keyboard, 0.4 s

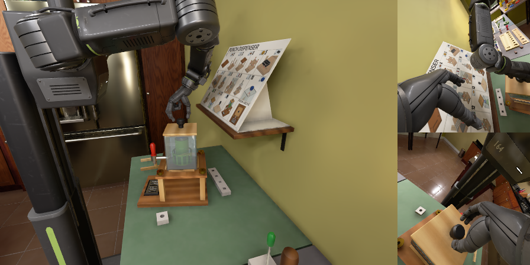R -74 208 712, 9 100 1, -98 9 -18, 43, tips 13 12 104, 20 67 105, 5 67 105, -8 33 55, -18 34 49. L 4 -5 869, 0 100 0, -73 0 69, 79, tips 12 7 104, 20 -86 105, 6 -85 105, -8 -33 55, -18 -33 50. Base. Camera 549, -1 36 93, 100 2 0

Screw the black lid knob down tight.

R> f10 x12 thumb 0 9 -1 index 0 -5 0 middle 0 -5 0
